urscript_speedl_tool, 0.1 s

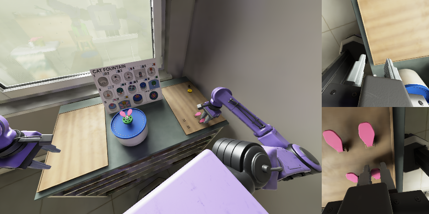R 282 582 382, -9 99 -4, 36 0 -93, 23. L -401 416 106, 0 100 0, 2 0 100, 44. Base. Head -32 50. Camera 613, 0 77 64, 100 0 0

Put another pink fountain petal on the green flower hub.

speedl(in_tool([0.002, -0.001, -0.004, 0.00, 0.00, 0.00]), a=5) # right
rq_move(255) # right
speedl(in_tool([0.000, 0.000, 0.000, 0.00, 0.00, 0.00]), a=5) # left
rq_move(135) # left
set_base([0.000, 0.000, 0.00])
set_head([0.00, 0.00])
